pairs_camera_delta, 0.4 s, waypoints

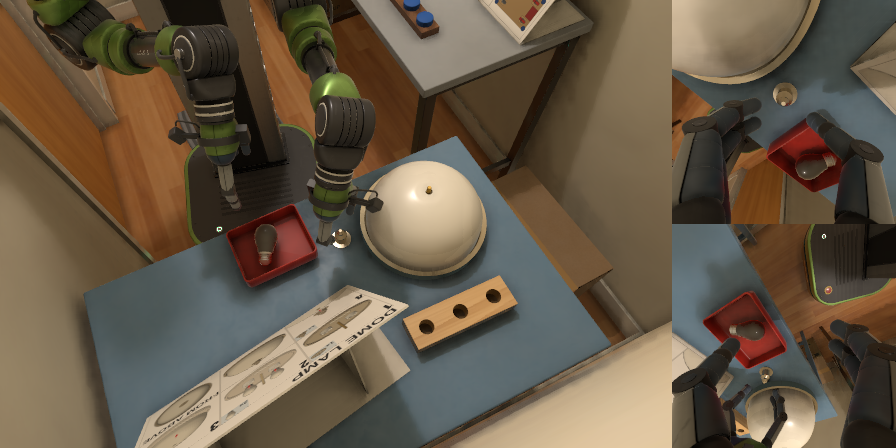R -180 -89 870, 5 46 89, -3 -89 46, 100, tips 0 -59 146, 12 58 147, -12 58 147. L 3 -3 893, 8 40 91, -39 86 -34, 50, tips 0 34 145, 12 -33 147, -12 -33 146. Base. Camera 868, -5 -46 -89

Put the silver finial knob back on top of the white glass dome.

R: position x=+0 y=+0 z=+0 grip=+1 thumb thumb_x=+0 thumb_y=+0 thumb_z=+0 index index_x=+0 index_y=+0 index_z=+0 middle middle_x=+0 middle_y=+0 middle_z=+0 | L: position x=+7 y=+25 z=+49 grip=+1 thumb thumb_x=+0 thumb_y=+1 thumb_z=+0 index index_x=+0 index_y=+0 index_z=+1 middle middle_x=+0 middle_y=+0 middle_z=+0 | base forward=+0 left=+0 turn_left=+0.0
